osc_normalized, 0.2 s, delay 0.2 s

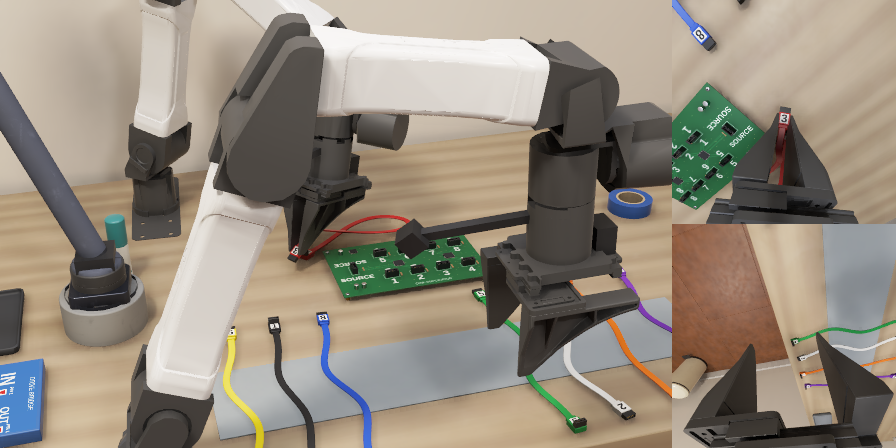R 398 -299 125, 4 -2 -100, -3 100 -2, 75. L 247 75 37, -16 -14 -98, -64 77 0, 13. Camera 131 -959 630, 14 87 -48, 98 -17 -2

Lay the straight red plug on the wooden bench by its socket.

[0.000, 0.000, 0.000, 0.000, 0.000, 0.000, -1.00, -0.004, -0.006, -0.051, 0.006, -0.001, 0.014, 0.92]
